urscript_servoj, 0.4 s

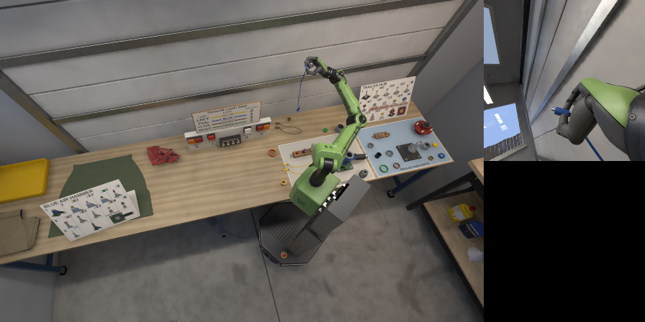R joints 27 90 77 44 158, 488 -457 574, 45 89 -2, 67 -33 67, 3, tips 18 34 106, 18 58 108, 7 45 62, -10 44 55. Torso joints 601. Base. Camera -13 606 1600, 31 -34 -89, -74 -68 0
servoj([0.4665, 1.5652, 1.3485, 0.7638, 2.7624])
rq_move(248)
set_thumb([0.018, 0.034, 0.106])
set_index([0.018, 0.058, 0.108])
set_middle([0.007, 0.045, 0.062])
set_ring([-0.010, 0.044, 0.055])
set_torso([0.601])
set_base([0.000, 0.000, 0.0000])

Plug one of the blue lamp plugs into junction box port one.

servoj([0.4590, 1.5525, 1.3419, 0.7781, 2.7479])
rq_move(255)
set_thumb([0.019, 0.041, 0.102])
set_index([0.020, 0.049, 0.104])
set_torso([0.646])
set_base([0.000, 0.000, 0.0001])
